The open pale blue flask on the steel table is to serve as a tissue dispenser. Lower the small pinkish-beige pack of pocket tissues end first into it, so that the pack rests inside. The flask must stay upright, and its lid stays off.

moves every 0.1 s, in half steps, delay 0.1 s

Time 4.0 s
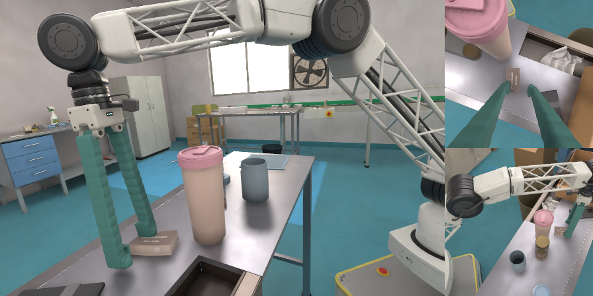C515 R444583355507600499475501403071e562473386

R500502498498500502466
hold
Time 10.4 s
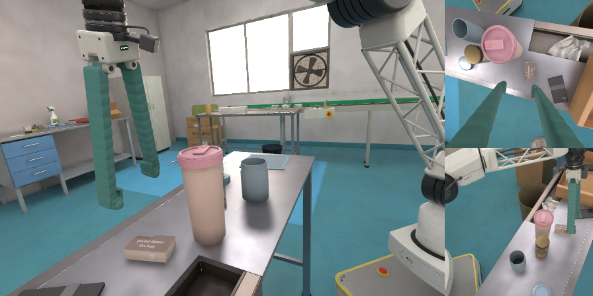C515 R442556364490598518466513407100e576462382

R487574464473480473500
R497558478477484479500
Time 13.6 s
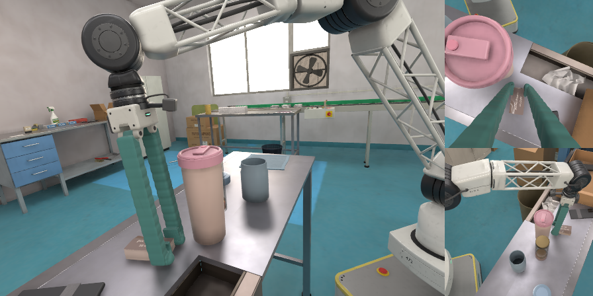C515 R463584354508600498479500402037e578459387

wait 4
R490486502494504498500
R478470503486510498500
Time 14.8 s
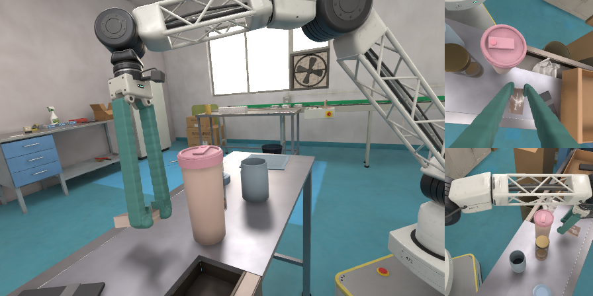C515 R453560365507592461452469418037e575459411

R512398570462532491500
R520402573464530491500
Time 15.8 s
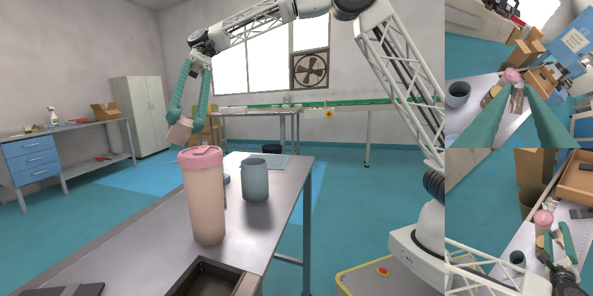C515 R479517399486552416414452484037e615437444

R607482541465526477500
R607500535465526475500
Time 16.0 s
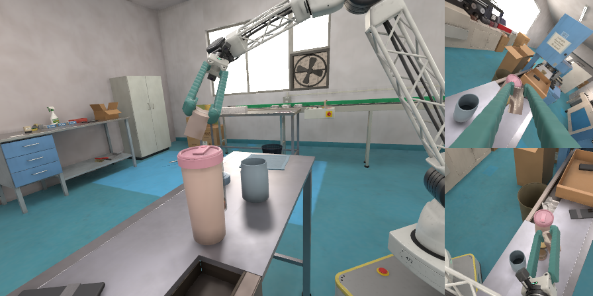C515 R490514404479541411410457501037e626432445

R601518525465524475500
R593526517467524475500
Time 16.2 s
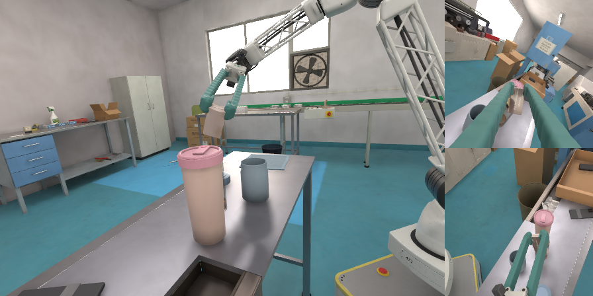C515 R504515409470527408408468521037e634429446

R576536508469522475500
R560536504473518477500
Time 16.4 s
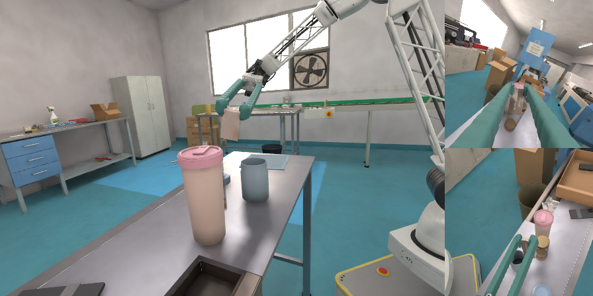C515 R513518410462517409408479534037e640428446

R540538503477514479500
R526532499483512481500
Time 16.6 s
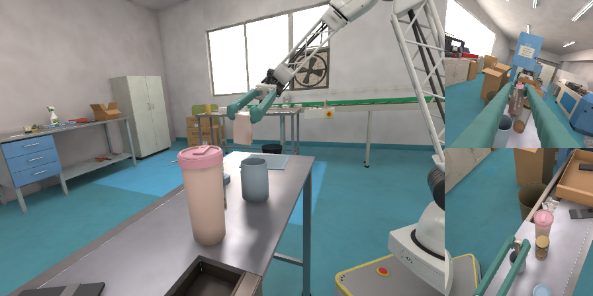C515 R516521410458512410410487540037e642427447

R514526498486510486500
R508518498490506490500
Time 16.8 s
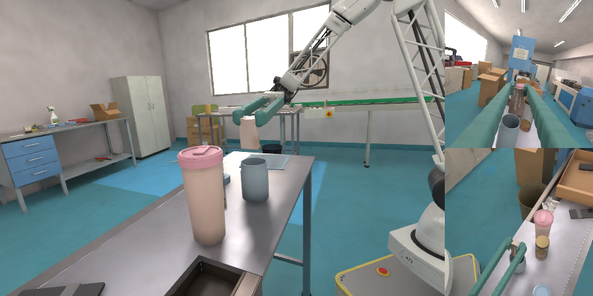C515 R519525410454508412411495546037e643427448

R504512500494502494500
R502504500
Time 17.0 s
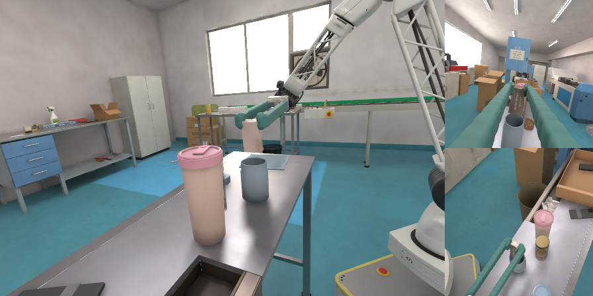C515 R519526410452506413413500549037e642428448

R500502500502498498500
hold
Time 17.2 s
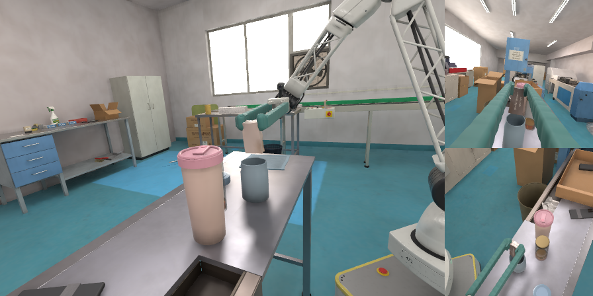C515 R519527410452506413412500548037e642428449

hold
hold
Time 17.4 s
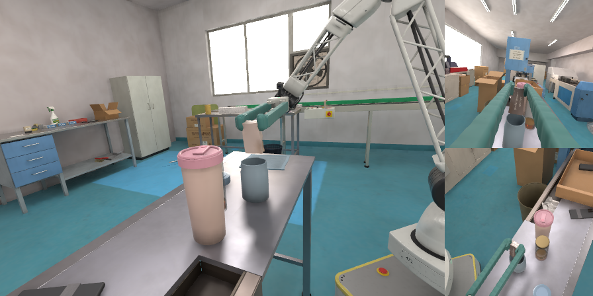C515 R519527410452507412412500548037e642428448

R498514496502500502500
R496530492502500504500
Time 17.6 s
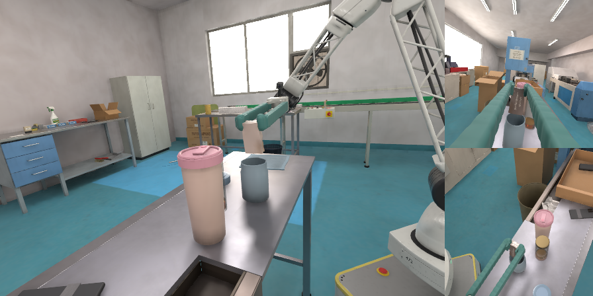C515 R519527410452507412412500548037e642428449

R496546494502500504500
R498554500
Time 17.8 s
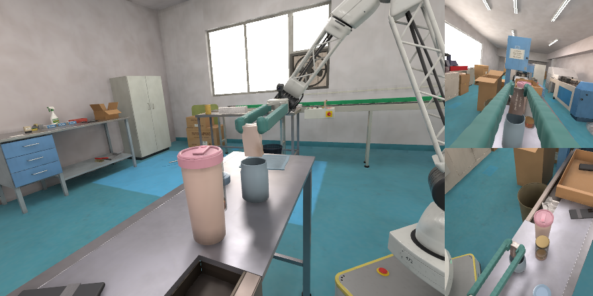C515 R519532409452507413412498548037e638429451

R502558502
R502558502
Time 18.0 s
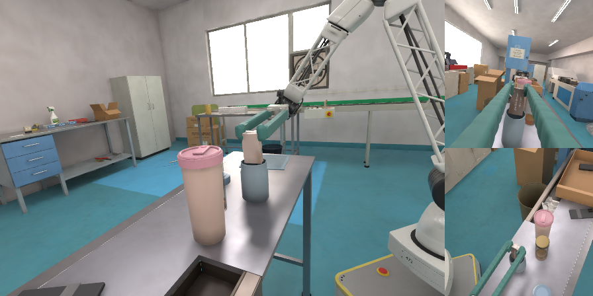C515 R519539410452506413412497548037e634431454

R502554502
R502550504
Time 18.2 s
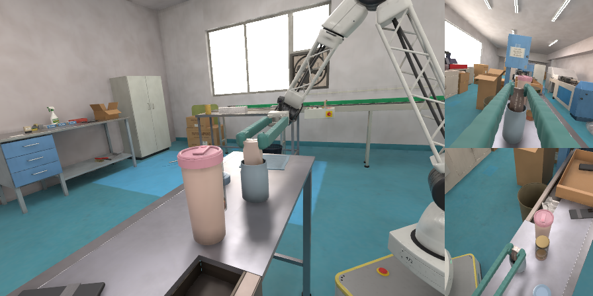C515 R519543410452506413412497548037e630433457

R502540502
R502530502
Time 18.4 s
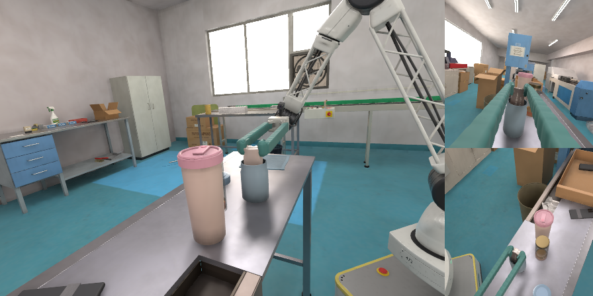C515 R519548410452506413412497548037e627435460

R500516500
hold
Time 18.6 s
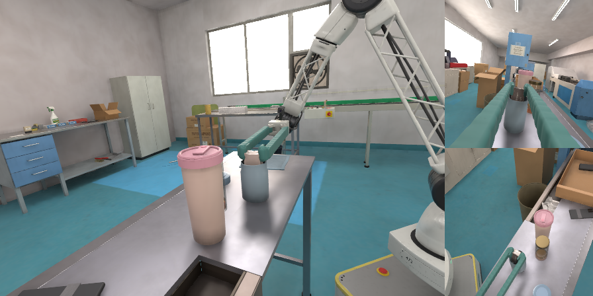C515 R519551410452506413412498548037e626436461

hold
hold
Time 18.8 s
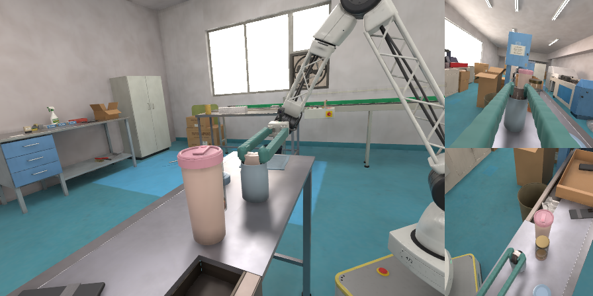C515 R519551410452507412412497548037e626436461

R500500500500500500510
hold
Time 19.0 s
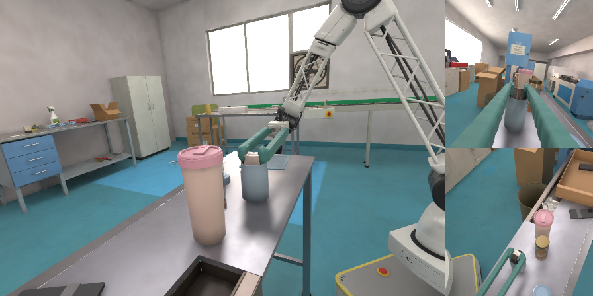C515 R519551410452507412412497548037e626436460

hold
hold
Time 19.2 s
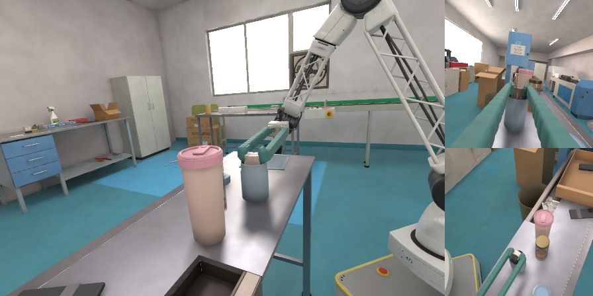C515 R519551410452507412412497548038e626436461

hold
hold
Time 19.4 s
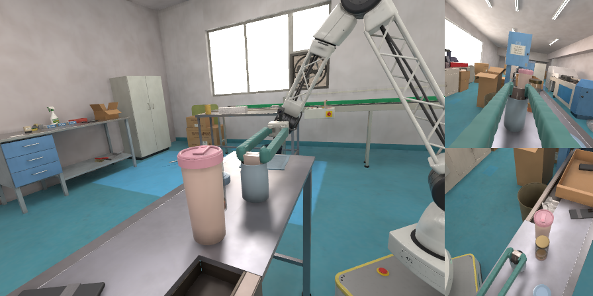C515 R519551410452507412412497548047e626436461

R500498500500500500510
hold
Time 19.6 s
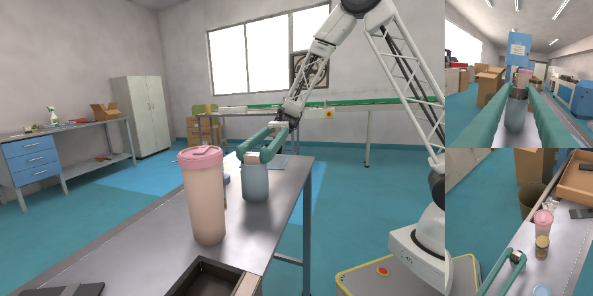C515 R519551410452507412412497548052e626436461

hold
hold
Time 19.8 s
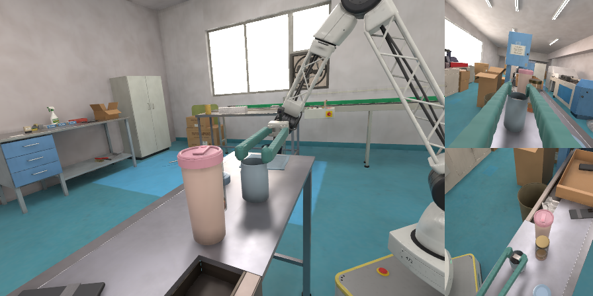C515 R519551410452507412412497548057e626436460

R502490500500500500513
R502470502502500500500
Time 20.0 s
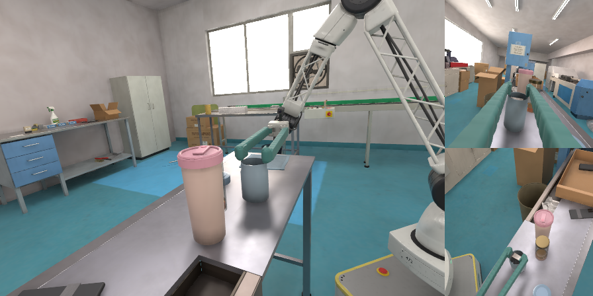C515 R519551410452507412412498548059e626436460

R506450508508500498522
R509438518514500492500
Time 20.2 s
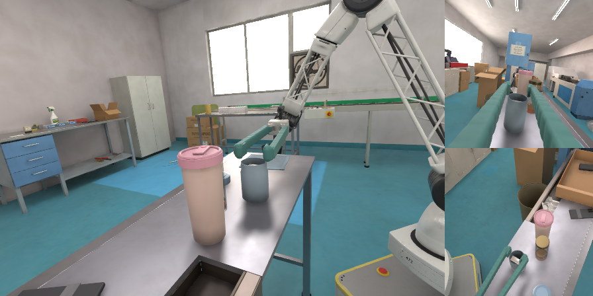C515 R519547411452508412412497548074e632433457

R515430525520500489519
R519432531524502487500
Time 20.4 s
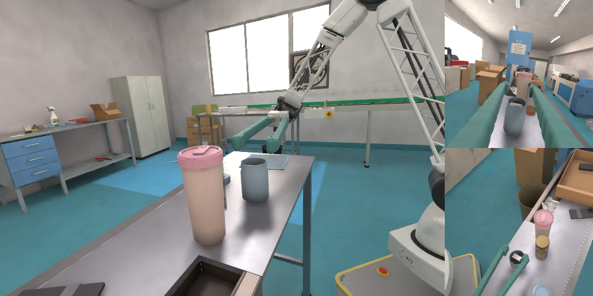C515 R521540413453515413412497547085e642428450

R521438535524502487522
R519450535518502491500
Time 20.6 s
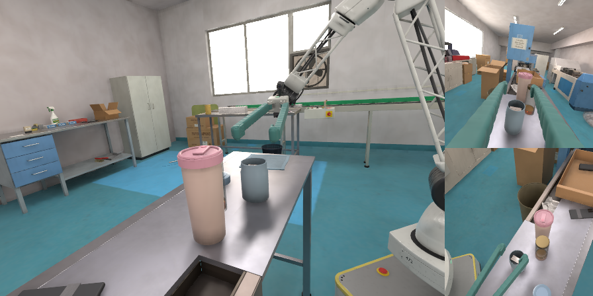C515 R523531418454528416412497547105e652424442

R515466529512500494500
R507482516
